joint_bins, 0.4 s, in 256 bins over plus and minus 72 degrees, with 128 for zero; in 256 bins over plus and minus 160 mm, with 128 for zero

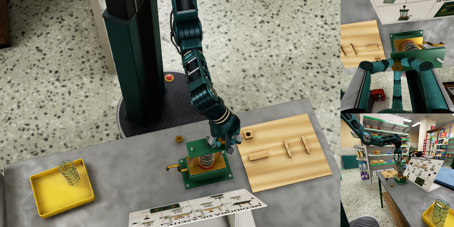R joints 55 29 73 33 -79 124, 414 -377 225, 0 0 -100, -100 -2 0, 21, tips 0 -18 151, 16 9 151, -17 10 151. Torso joints 841. Base. Camera 599 -1050 1668, -23 42 -88, 90 42 -4

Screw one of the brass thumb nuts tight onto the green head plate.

130 135 115 137 114 98 39 128 119 132 141 135 135 114 135 135 128 128 128 128
